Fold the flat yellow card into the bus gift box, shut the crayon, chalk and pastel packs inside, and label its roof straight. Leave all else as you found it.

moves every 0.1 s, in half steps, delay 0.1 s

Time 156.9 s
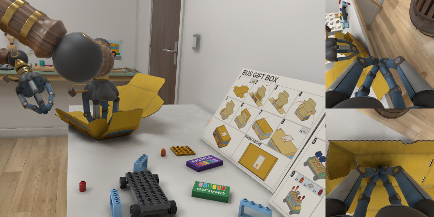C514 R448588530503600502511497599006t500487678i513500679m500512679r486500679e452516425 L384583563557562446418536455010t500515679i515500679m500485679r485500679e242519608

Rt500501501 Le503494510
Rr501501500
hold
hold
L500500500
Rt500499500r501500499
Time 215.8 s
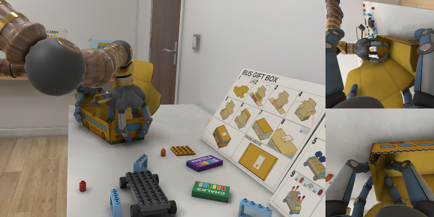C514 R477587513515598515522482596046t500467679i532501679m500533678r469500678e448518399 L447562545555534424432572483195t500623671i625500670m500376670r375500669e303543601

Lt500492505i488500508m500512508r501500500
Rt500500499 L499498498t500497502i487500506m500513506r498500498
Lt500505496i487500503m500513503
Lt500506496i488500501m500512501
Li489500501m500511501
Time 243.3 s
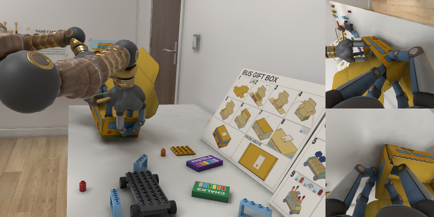C514 R472583510500594534520466592007t500487677i516504673m500514673r489495674e439524387 L441558546544569443418557507022t500549676i491515673m479507673r456497674e312520621

Lt500501500i504498500m503497499r497500500
L495498503t500508501i517496501m504487503r491501502
L491498505t500517502i534491500m511474503r480501504
R500498500499498498500 L489496508t500524502i556490503m514462505r469501504e494492505
R501498502497496495500 L484490513t500521501i555489499m512464503r463501501
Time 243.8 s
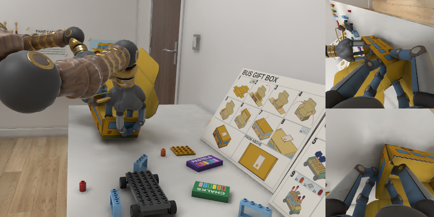C514 R472583510500594534520467592007t500487677i516504673m501514673r489495674e439524388 L441558547545569443419558507041t500558677i503510673m484497675r448499676e311520621

R502500504494494492500 L482484516t500518501i550491498m509460502r462501498
R503502505491494487500 L482480518t500516500i533496501m506462501r464501495
R504502507490494485500e525478521 L485476515t500516500i526500505m504460501r467500494
R505502506488492486500 L490474507t500518500i520502505m502466500r471500493
R505502506488492486500 L496476502t500495501i494501503m501506500r504499502
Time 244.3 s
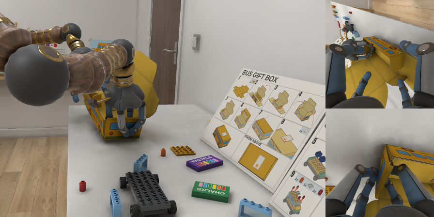C514 R474584511508596527514472595007t500487677i515504673m500514673r488495674e443521391 L437554551545569443419558507130t500589679i572499676m499439679r395501675e306517623

R503502505491494487500 L499482498t500485500i494500501m501504499r508499504
R502502504494496489500 L500490496t500486499i495500500m500503499r498499500
R500504500 L501496493t500494499i497500499m500500499r493500500
R499504498t500514491i493492496m496488493r517505489 L503502494t500501500i495500500m500505500r500500503
Rt500503498i498497499m498497498r504502497 L503504494i495500500m500505500r500500501
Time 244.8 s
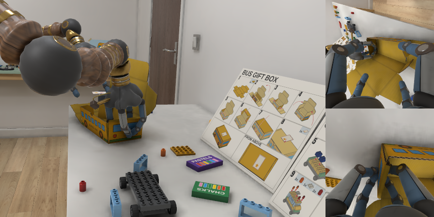C514 R475585512516597520507479597008t500487677i516503673m502514674r489496674e447518395 L437550551544569443419558507131t500582679i572500679m500431679r385500675e307516624

Rt500499500i501500500m500501500r499500500 L503504494t500498500i495500500m500505500r504500503
R499500498t500498500i501499500r498500500 L503504494t500496500i495500500m500505500r505500502
Rt500498500i502499500m499501500r498500500 L503504494i495500500m500505500
Rt500498500i502498500m499502500r498500500 L503502494t500497500i495500500m500505500r506500501
R497498499t500489500i510498502m498509501r492502501 L503502492t500498500i495500500m500505500r505500500
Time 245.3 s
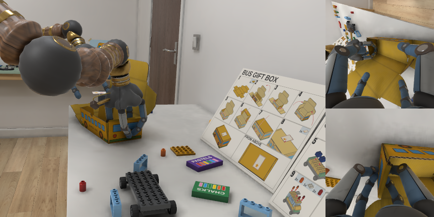C514 R475585512516597520507478597012t500484677i518504674m503516674r486495675e447518395 L438551550544569443419558507120t500579679i564500679m500439679r391500679e309517623

Rt500485501i516496504m497516503r488503503 L503502492t500498500i495500500m500505500r505500500
Rt500487501i519496505m498515504r487504503 L502502495t500497500i495500500m500506500r504500500
Rt500495501i516495504m499508503r489504503 L503502496t500496500i495500500m500506500r505500500
Ri512496503m500501502r495502502 L503504494t500496500i494500500m500506500r504500500
Rm500498501r498501501 L503504494t500495500i494500500m500506500r504500500
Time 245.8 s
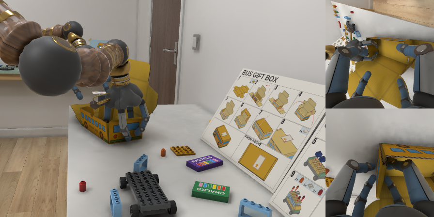C514 R475585512516597520507478597043t500469678i537500678m500532678r472499678e447518395 L439552548544569443419558507109t500575679i558500679m500447679r399500679e310517622

L502502495t500495500i494500500m500506500r504500500
Ri500499501 L502502495t500495500i494500500m500506500r504500500e510496502
Ri498500500 L503504494t500495500i494500500m500506500r504500500
Ri496500500 L503504494t500495500i494500500m500506500r504500500
Ri495500499 L502502495t500495500i494500500m500506500r504500500
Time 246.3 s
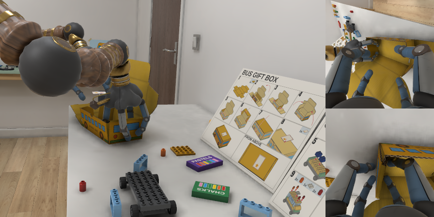C514 R475585512516597520507478597040t500470679i543498680m500530679r470500679e447518395 L441554547544569443419558507093t500568679i549500679m500456679r405500679e312517622

Ri494501499 L502502495t500495500i494500500m500506500r504500500
Ri494501499 L503504494t500495500i494500500m500506500r504500500
Ri494501499 L503504494t500495500i494500500m500506500r504500500
Ri495500499r501501500 L502502495t500495500i494500500m500506500r504500500
Ri496500499 Lt500495500i494500500m500506500r504500500
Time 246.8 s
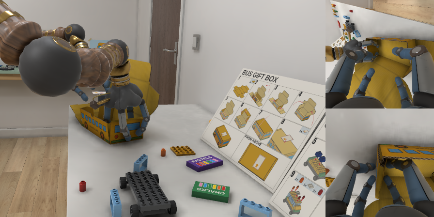C514 R475585512516597520507478597040t500470679i537500680m500530679r470499679e447518395 L442555545544569443419558507076t500560679i540500679m500464679r411500679e313518622

Lt500495500i494500500m500506500r504500500
Ri497500499 Lt500494500i494500500m500506500r505500500
Lt500494500i494500500m500506500r505500500
Lt500494500i494500500m500506500r505500500
Rr502501499 Lt500494500i494500500m500506500r505500500
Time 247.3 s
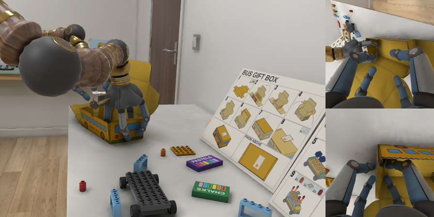C514 R475585512516597520507478597040t500470679i535500679m500530679r469500679e447518395 L442555545544569443419558507059t500552679i532500679m500473679r417500679e314518621

Lt500494500i494500500m500506500r505500500
Ri499499499 Lt500494500i494500499m500507499r505500500
Rr502501499 Lt500494500i494500499m500507499r505500500
Lt500495500i494500500m500506500r505500500
Rr502501499 Lt500495500i495500500m500505500r505500500
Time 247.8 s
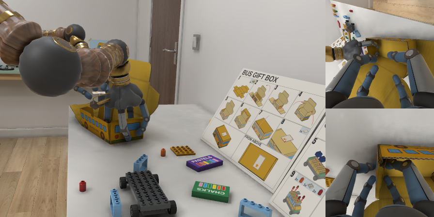C514 R475585512516597520507478597040t500470679i535500679m500530679r470500679e447518395 L442555545544569443419558507041t500542679i523500679m500482679r424500679e314518621

Lt500495500i495500500m500506500r505500500
Lt500495500i494500500m500506500r505500500
Lt500495500i495500500m500506500r505500500
Ri499499499 Lt500495500i494500500m500506499r505500500
Lt500495500i494500499r505500500
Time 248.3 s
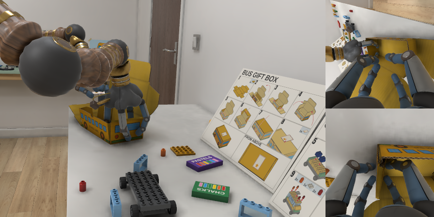C514 R475585512516597520507478597040t500470679i535500679m500530679r470500679e447518395 L442555545544569443419558507025t500535679i516500679m500490680r431500679e314518621

Lt500495500i493500499r505500500
Ri500499500r502500500 Lt500495500i493499499r505500500
Lt500495500i493499499r505500500
Lt500495500r505500500
Lt500495500i495499498r505500500
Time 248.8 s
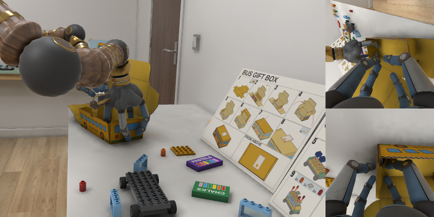C514 R475585512516597520507478597040t500470679i535500678m500530679r470500679e447518395 L442555545544569443419558507015t500527679i511501681m498492680r438500679e314518621

Lt500495500r505500500
Lt500495500r505500500
Ri499499500 Lt500495500r505500500
Lt500494500r505500500
Lt500494500r505500500
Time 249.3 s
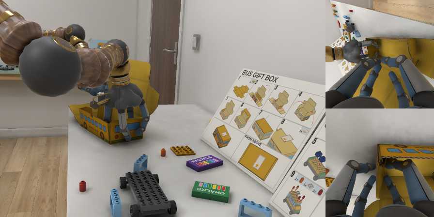C514 R475585512516597521507478597040t500470679i535500678m500530679r471500679e447518395 L442555545544569443419558507008t500519679i510501681m497492680r445500679e314518621

Ri499499500 Lt500494500r505500500
Rr501501499 Lt500494499r505500500
Lt500493499i496500498r505500500
Ri499500500 Lt500493499m502502499r505500500
Lt500493499i496501498r505500500
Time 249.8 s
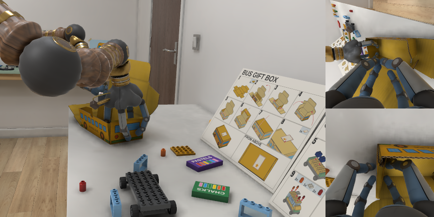C514 R475585512516597520507478597040t500470679i535500679m500530679r470500679e447518395 L442555545544569443419558507002t500513680i510500681m497491680r452500679e314518621

Li496501498r505500500
Lt500495498r505500500
R499498498501500502500r501500499 L499500498i496502498r505500500
R499498498502500504500 L502502495r505500500
R499500498505500506500 L503504492r505500500
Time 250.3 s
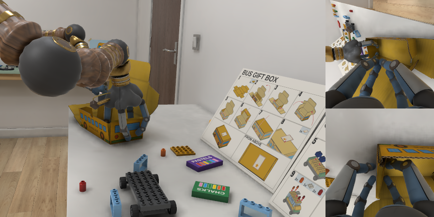C514 R475585512515597521507478597040t500470679i535500679m500530679r470500679e447518395 L442555545544569443419558507000t500510681i511498681m497490680r459500679e314518621

R499500498510500511500 L503506492500498500500t500497498r505500500
R500500496513500511500i500499500 L503506494r505500500
R500500496514500513500r501501500 L502504495i497502498r506500500
R498500496514500513500 L502504495r506500500
R500500496514500513500r501501501 L503504494500498500500r506500500
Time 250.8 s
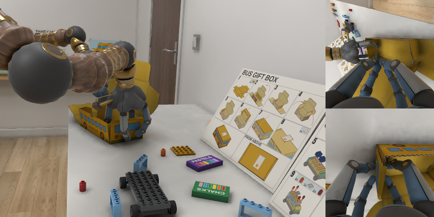C514 R475585512506595529510470595040t500470679i535500679m500530679r471500678e443521391 L443557543545569443419558507000t500510681i511498681m497490680r467500679e315519620

R500500496514500513500 L503504494r506500500
R499500498514500513500t500502499i495500498m499496498r503500499 L502506495r506500500
R499500498509500509500t500505498i491500497m499491497r507500497 L502506495m502502498r506500499
Rt500507497i488500495m499489495r510500495 L502504495500498500500r506500499
Ri492500497 L502504495t500497498r506500500
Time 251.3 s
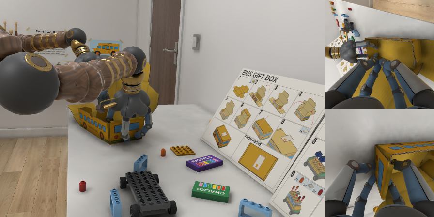C514 R475586512495591540514461591037t500471678i532500678m501528678r472500678e438525387 L445559542545569444419558506000t500510681i511498681m497491680r475500679e316520619

Ri496500499m499494498 L502504495
Rt500502499i499499500m498496498r504502498 L503506494500498500500i497502498m501503499r505500500
Rt500501500i500499500m498496499r503502499 L503506492r506500499
Rm497497498r502502499 L501504493r506500499
Rt500500501i501499500m497498499r501503500 L502504495r506500500
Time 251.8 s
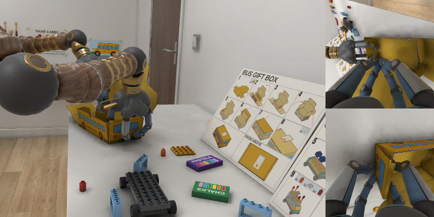C514 R475586512495591540514461591032t500474677i528500677m502525677r475499677e438525387 L446561540546569444418558504000t500510680i511498681m497490680r482500679e317522618

Rr500503500 L502504495501498497500r506500500
Rt500499500i502498501m497499499r499503500 L502504495i497501498r507499499
Ri503498501m497500500r498503501 L501504493500498500500r509499498
Rt500498500r498502501 L503506494t500498498m501503498r506499497
Rm498500500 L503506494t500496497i493502496m500506496r509499495
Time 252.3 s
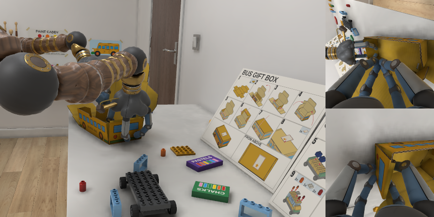C514 R475586512495591540514461591034t500473677i531499678m501527678r474500677e438525387 L447562538547569445419558504000t500510680i512498681m498490680r486501681e318523617

Rt500501500i498501499m499497499r501501499 L502504495t500495497r508499495e508498498
Ri496501499m499496499r503501499 L501504493500498500500e508498498
Rt500503499i495501498m498495498r504501498 L502504495m500506497
L502504495
Rt500501499i499500499m498497498r502501499 Lm501505497r507500496
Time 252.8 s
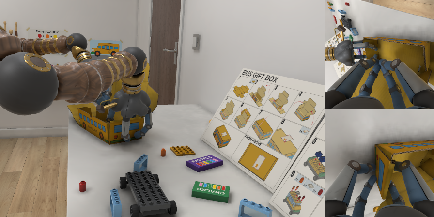C514 R475586512495591540514460591034t500473678i530500677m500527678r473500678e438525387 L448564537547569446418558503000t500510679i511498680m498490679r486501680e319523616

Ri501499501r501501500
Rm499498499
Rt500501500i500499500r502501499 Lt500496497i494502496
Ri498500499m499496498r503501499
L501502497
Rr502501499 L515516485500498500500t500496498m500505497
Ri499500500m498497499 L530532475500496500500i494502497
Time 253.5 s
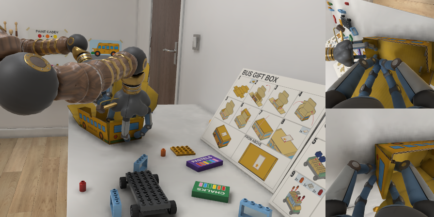C514 R475586512495591540514461591034t500473677i530500677m501527678r474500678e438525387 L450565536548569446419558503000t500510679i512499680m498491679r486501680e320524616

Ri500499500m498498499r501501500 L534538471
R497498499t499500500i501500500 L532538470m500504497
Rr500501500 L526538473i495502497e531512477
Rt500499500m499499499 L522536473499498498500e526512477
Rm499498499 L517536473e522514477
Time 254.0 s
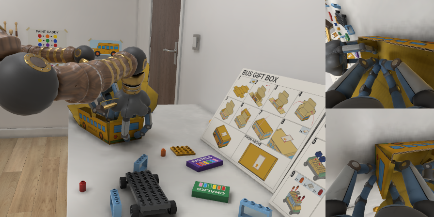C514 R475586512495591540514461591034t500473678i530500677m500527678r473500678e438525387 L459576528548569446418558501000t500510679i512499680m498490678r486501680e329528609

L516536474502498499500r506500497
Rt500501500i498500500m499496499r502501499 L512534480m501504498
Rt500503499i496500499m499495498r504501498 L510530486
Rm499494497 L504528491
Rm498495498 L500522496
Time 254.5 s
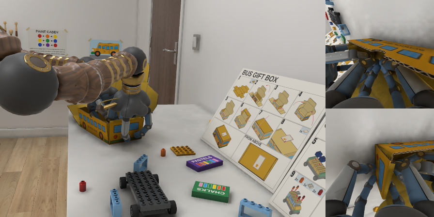C514 R475586512495591540514461591033t500473677i529500677m500526678r474500677e438525387 L463586522549569447418558501000t500510679i512499679m498490678r486501680e334531604

Rt500501500i499500500m499497499r502501500 L497512499t500497498r505500497
R498496501i500499500m499498499r501501500 Lt500493496i488502493m500511494r511501494
R497492499t500501500i501500500m500499500 Lt500485490i475502484m500524485r523501485
R496484497t500500499m500501500r500500499 Lt500478485i466502475m500533476r532501477
R497476495501498502500e509486495 Li466502476
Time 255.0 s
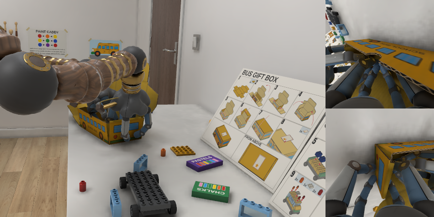C514 R475585511495591540514461591034t500473678i529500677m501526678r473500678e438525387 L463588522549569447419558501000t500508678i511498679m499490678r489499678e333533602

R496470493502498504500e508486494 Lm500533477
R495466491506498508500m500499499e503492492
R495464491509496513500t500496502i503499501m499501501r496500502 Lt500479486i466502476m501533477
R499466489514494518500t500501500i496499499m499495498r502500499
R501470488515494519500t500506497i488499495m499488494r510500495
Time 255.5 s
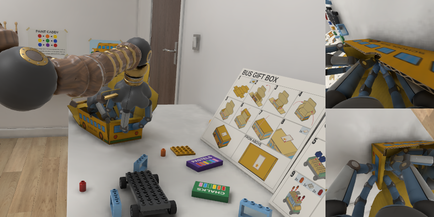C514 R474576510487588545515457589036t500471678i531500678m500528678r472500678e439523384 L463588522549569447419558501000t500507678i510498679m499491679r489499678e334533602

R502478490516494521500t500515493i478500489m500478488r522500489 Lt500478486i465502475m501533476r532501477
R501484493515494519500t500517491i475500486m500475486r525500486 Lt500481488i470502479m501529480r527501481
R500492496511496512500t500496504i510500505m500510506r489501505 Lt500480487i469502478m501530479r529501480
R499496498505498506500t500489506i511498507m499511507r490503506 Lt500478485i466502475m501533476r531501477
R498500501502500504500t500491505i508499505m500509505r491502506 Lt500478486i465502475m501534476r532501478
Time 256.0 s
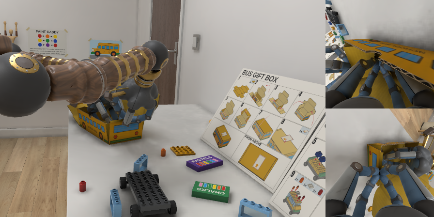C514 R474571508472579555518448584013t500481674i517501672m500514673r483499673e436525383 L463588522549569447419558501000t500507678i510498680m499491679r489499678e334533602

Rt500501500i498499500m500498500r503501500
R498498501t500505498i493500497m500494497r507500497
Rt500500502i501500503m500504503r495500502 Lt500478485r532501477
Rt500499500i500500501m500501500r502501499
Rt500499500i501500500m500501500
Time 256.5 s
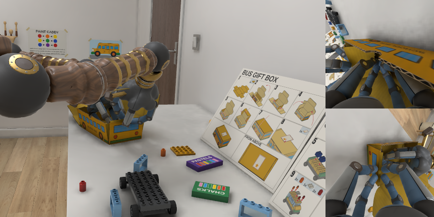C514 R474572508471578555519448583022t500477677i521500677m500520677r478499677e436525383 L463588522549569447419558501000t500507678i510498680m499491679r489499679e333533602

Rt500503499i496500498m500494498r507500498 L499506498
R495498503i498500499m500497500r505500499 L498500496
R491500505t500502500m500498500 L498494496
R492500506r503501499 L499488494
R492498506t500497502i504500503m500507503r496501502 L503484492
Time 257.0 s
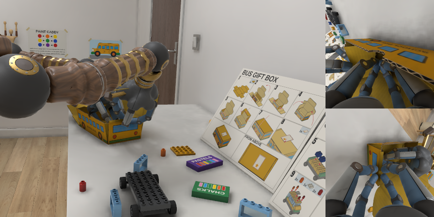C514 R474572508471578555519448583017t500480677i519500676m500517676r480499676e436526383 L463587522549569447418558501000t500507679i510498680m499492679r488500679e334533602

R493498504r494502503
Rt500497502i504500503r494503503 L498496496
Rr496503503
R498498501r497503502 L498498501
R496498502 L502498495t500479485i467501476m501532476r531500477
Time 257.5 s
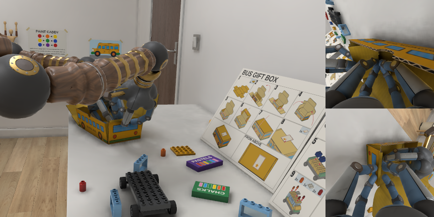C514 R473572509471578555519448583027t500477679i523500679m500523679r474499680e436526383 L464585521549569447419558501000t500507679i510498680m499491679r488500679e335532602

Rr500503500 L508498485t500485490i475501483m500524484r523501484
R495500503 L511498478t500491494i484500490m500515490r514501491
Rr501503499 L514498475t500497498i494499497m500505497r505501497
Rr502503499 L516500471t500497497i496498497m500504497r505501497
R489502510r504504499 L516504469
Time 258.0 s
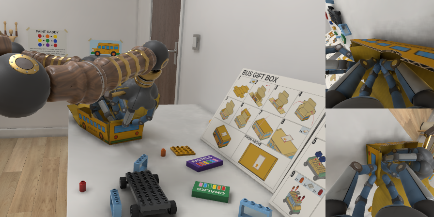C514 R474571508472579555519449584029t500475679i524500679m500523679r472498680e436525383 L466585518549570447418558501000t500510680i509500679m497491679r486502680e338532601

Rr505505498 L516506469t500496497m500504497r506500496
Rt500503499r506506498 L516508469i498496499
Rt500504499r507507498 L514508470t500496498i498495500r506499497
Rt500505498r508508497 Li499494500r506499497
Rt500506498r509509497 L509508475t500496497r506499497
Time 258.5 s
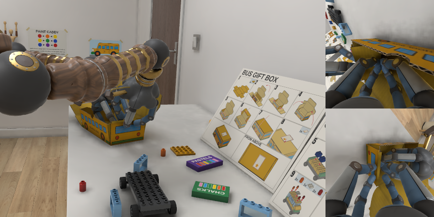C514 R475571507473580554518450584030t500473680i524500679m500523679r472496680e436524383 L468585516549570448418558501000t500512679i508502677m496492677r485504680e341532599

Lt500496497i500493500m502502499
Rt500507498r510510496 Lt500497497r506499497
Rr511511496 Lt500496498r505499497
Rt500508497r512511495 Lr505499497
Rr513511495 L508508476497502499500r505499497
Rt500508497r514511494 Lt500496498m503501500
Rr514512494
Rt500508496r515512493
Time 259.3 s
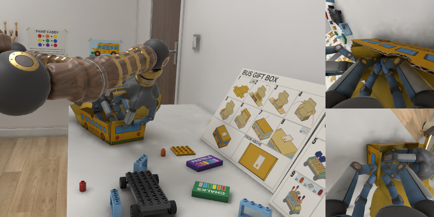C514 R475571506473580553519450585029t500475680i524500679m500523679r472498680e436524382 L469585516549570447418558501001t500514679i508503676m495493676r485505679e341532599

Rt500509496r516512493 Lr505499497
Lm504500500
Rr517512492 L506508477
Rt500509496r518512492 Li501492501
Rr519512491 Lr504500498
hold
Rt500509496r520513491 Lm504500500
Rr521513490
hold
Rt500509496r522513489 Li501492502
Rr523513489
Rr523512488
Rt500509495r524512488 Lm505500501
hold
Rr525512487
Rt500509496r526512487
Rr526512486 Lr504500498
Lm505499501
Rr527512485
hold
Rr528512484
Rr529512484 Lm504499501
hold
Rt500508497r530512483
hold
Rr530511482
Rt500507497r531511482 Lt500496498i502492502
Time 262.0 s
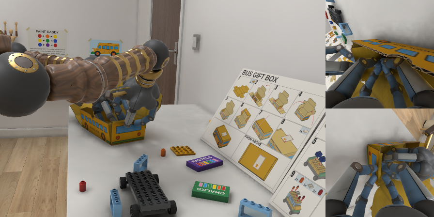C514 R476572506474580554520450584026t500477679i524500679m500523679r473501680e436525382 L469585515549570447418558501002t500514679i507502674m494493675r485506679e341532599

Rr531511481
Rr532511481 L505508479
Rt500506497 Lt500495498
Rr533511480
hold
Rr534510479 Lt500495498
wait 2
Rt500505497r535510478 L504510482
Rt500505498 L502512483
L502514483t500486493i491493496m505510495r516498491
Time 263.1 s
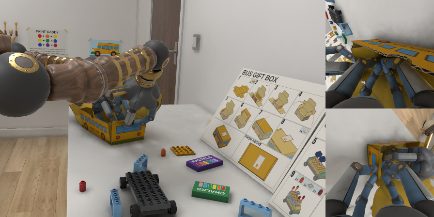C514 R476572506474580554520450584026t500477678i524500679m500523679r474500680e436525382 L469585515549569447419558501002t500515679i506502674m494493675r485506679e341532599

Rt500504498r534510478 L504514482t500478487i479494487m505522486r527498482
Rr534510477 L508516480t500474485i474495483m505527482r532497478
Rr534510477 Lt500475485i474497483m506527482r532496478
Rt500503499 L509514482t500475485
Rr534510477 Lt500475484i474498483m506527482r532495478
Lt500474484
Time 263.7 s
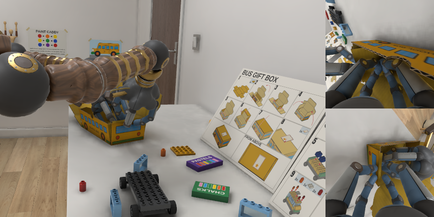C514 R476572507474580554520450584026t500478678i524500679m500523679r476500679e436525382 L468585515549569447419558501000t500512680i505501674m493495675r487506678e340533599

Rr534511478 Lm507528481r533495477
Rt500502499r534511478 Li473498483r533494477
Li473499482
L509516482t500473483
L503514489i473499482m507529480r534493477e512498494
Rt500501500 L497510499e504496500
L493504508r534494476e497498504
R479498516505494504500i499500500r515507492 L490500512e494500505
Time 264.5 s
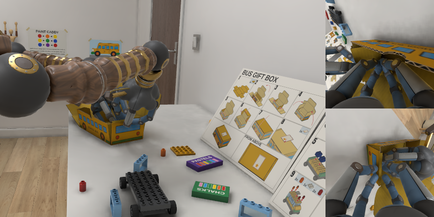C514 R475572507473580554520449584025t500479678i524500679m500523679r483500675e436525383 L467585517549569447419558501000t500512680i504500676m493495677r487506680e339532600

R483498511508494507500t500499501r508505497 L488496515e492498506
R489500506514494509500t500500501m500498500r496501503 L488494515i472500480e493496508
R496504502517496511500t500502499i495499497m500496498r494498503 L492494511m507530478
R501504497518496513500t500506497i490499495m500491496r498497501
R503504496515496512500t500506497i490500495m500492496r499497501 Lt500478487i479501485m507524484r527494482
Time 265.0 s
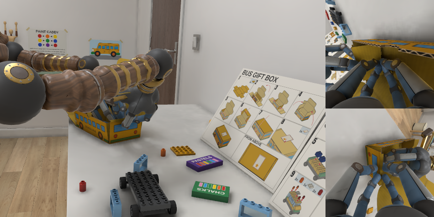C514 R474572509466571561521442579022t500479678i522501678m500521678r487502674e433529384 L465584521549569447419558501000t500511680i505499677m493494678r487506680e336532602

R504506498514498509500t500503499i494499498m500496498r500499501 Lt500484491i487501492m507515491r519494489
R502504499507500505500m499497499 Lt500483490i485501490m507518489r521494487
Rt500502499i495498498m499496498r501500500 Lt500481489i482501489m507520487r523494486
Rt500501500i497498499m499498500r500500501 Lt500480488i480501487m507522486r525495484
Rm499498499r499500500 Lt500479488m507523485r526495484
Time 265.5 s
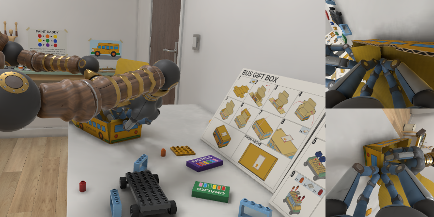C514 R474572508461563566524437574014t500483677i518502677m501517676r487500675e431532385 L465584521549569447419558501000t500511681i505499677m493493678r487505680e336531602

Rr499500500 L501502497t500479487i478501486m507524484r527495483
Rt500499500i498498499m499499499r498500500 L503506494t500481489i481501488m507522487r524495485
Rt500498501i500498500m499501501r497500502 L503506494t500488493i491502494m506512493r515495491
Rr497500502 Lt500494496i499502499m506504498r506496496
Ri499498500 Lt500494496i499502499m505504498
